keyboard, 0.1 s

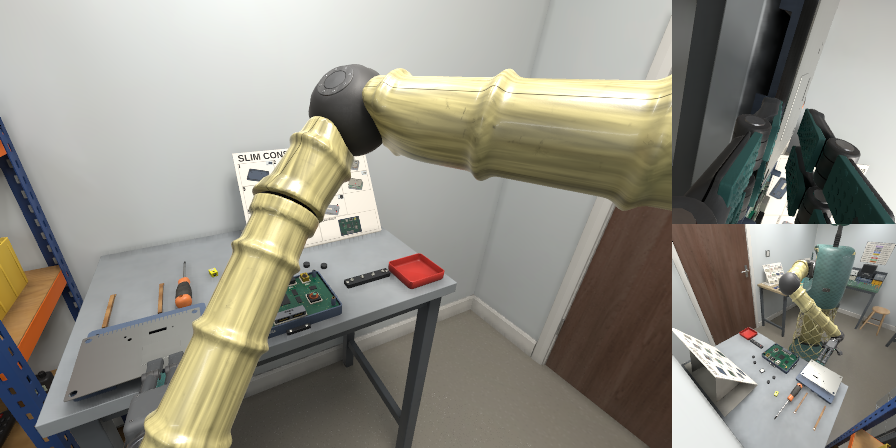R -261 426 331, -41 26 87, -12 -97 23, 16. Base. Camera 472, 0 44 90, 100 -1 0

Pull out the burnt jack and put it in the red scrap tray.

> f1
